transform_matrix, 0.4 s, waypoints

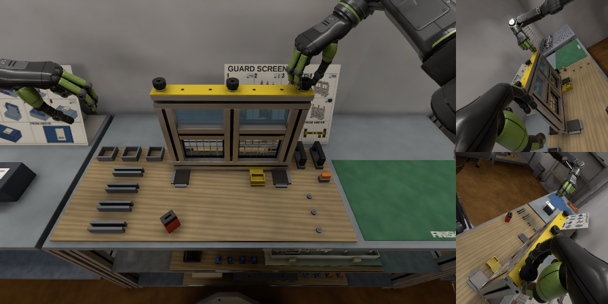R 570 -190 354, 0 1 -100, -25 97 1, 27, tips 15 26 125, 24 68 126, 7 67 126, -10 40 66, -21 39 60. L 466 323 341, 12 -32 -94, -32 88 -34, 43, tips 15 -18 125, 24 -76 125, 6 -75 125, -10 -41 66, -22 -39 60. Base. Head 0 49. Camera 103 2 626, 66 0 -75, 0 -100 0
right matrix: -0.968 -0.252 -0.002 0.570 -0.252 0.968 0.015 -0.190 -0.002 0.015 -1.000 0.354; gripper: 0.027; thumb: 0.015 0.026 0.125; index: 0.024 0.068 0.126; middle: 0.007 0.067 0.126; ring: -0.010 0.040 0.066; little: -0.021 0.039 0.060
left matrix: -0.940 -0.320 0.120 0.466 -0.341 0.884 -0.319 0.323 -0.004 -0.341 -0.940 0.341; gripper: 0.043; thumb: 0.015 -0.018 0.125; index: 0.024 -0.076 0.125; middle: 0.006 -0.075 0.125; ring: -0.010 -0.041 0.066; little: -0.022 -0.039 0.060
base: 0.000 0.000 0.000
head: 0.000 0.849

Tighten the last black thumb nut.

right matrix: -0.954 -0.300 -0.002 0.570 -0.300 0.954 -0.002 -0.190 0.003 -0.001 -1.000 0.354; gripper: 0.010; thumb: 0.016 0.042 0.121; index: 0.023 0.060 0.124; middle: 0.007 0.062 0.124; ring: -0.010 0.040 0.063; little: -0.020 0.039 0.057
left matrix: -0.940 -0.319 0.121 0.465 -0.341 0.884 -0.320 0.322 -0.005 -0.342 -0.940 0.342; ring: -0.010 -0.041 0.065; little: -0.021 -0.039 0.059
